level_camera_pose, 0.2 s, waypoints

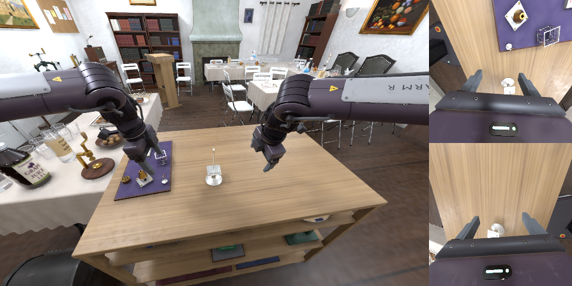R 169 363 395, 0 94 34, 29 32 -90, 96. L -208 355 362, 16 98 10, 1 -10 99, 81. Base. Camera 555, 0 61 80, 100 0 0
R542591349500594534529532410096 L448589341516598510501490599081 B500500500

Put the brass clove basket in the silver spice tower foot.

R541594352491592539560536429091 L442591342516598512532484593077
